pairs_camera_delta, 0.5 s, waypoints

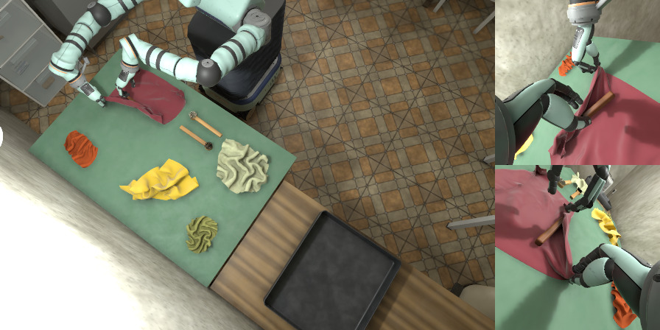R -591 -258 1330, 1 25 97, 68 71 -19, 0, tips 9 35 105, 18 37 104, 5 44 106. L -466 -300 1288, 2 24 97, 62 -77 18, 26, tips 13 -21 104, 18 -59 105, 4 -59 105. Base. Camera 1245, -1 -25 -97

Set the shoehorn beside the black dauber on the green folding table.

R: position x=+0 y=+0 z=+0 rotation rx=-0.1 ry=-0.3 rz=+0.7 thumb thumb_x=+8 thumb_y=+36 thumb_z=-21 index index_x=-4 index_y=-20 index_z=-12 middle middle_x=-1 middle_y=-14 middle_z=-7 | L: position x=-42 y=-10 z=+34 rotation rx=+0.0 ry=-0.3 rz=+0.4 grip=+1 thumb thumb_x=+0 thumb_y=+0 thumb_z=+0 middle middle_x=+0 middle_y=-1 middle_z=+0 | base forward=+0 left=+0 turn_left=+0.0
